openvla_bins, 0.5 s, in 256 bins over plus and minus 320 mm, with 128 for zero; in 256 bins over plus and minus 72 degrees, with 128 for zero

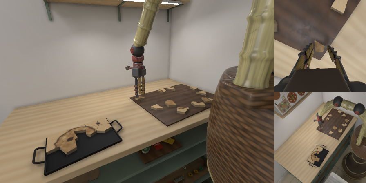R 15 10 878, 5 93 36, -48 34 -81, 55. Base. Camera 385, -5 -93 -36

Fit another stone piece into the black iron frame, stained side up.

128 135 131 129 128 128 72 128 128 128
